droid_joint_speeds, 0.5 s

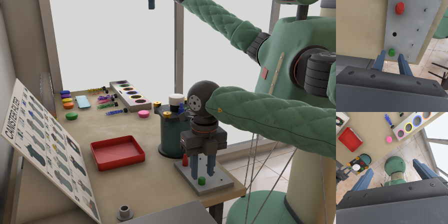R joints 127 41 -89 107 -55 105 -104, 609 -122 458, 0 0 -100, -9 -100 0, 110. L joints 88 85 -87 134 90 -91 -28, 517 424 50, 0 0 -100, -98 -22 0, 36. Torso joints 466. Base. Camera 674 1056 481, -10 -92 -37, -99 11 -1

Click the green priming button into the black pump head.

[0.00, 0.00, 0.00, 0.00, 0.00, 0.00, 0.00, 0.00, -0.05, 0.00, -0.02, 0.00, -0.06, 0.05, 0.00, 0.68, 0.000, 0.000, 0.000, 0.000]
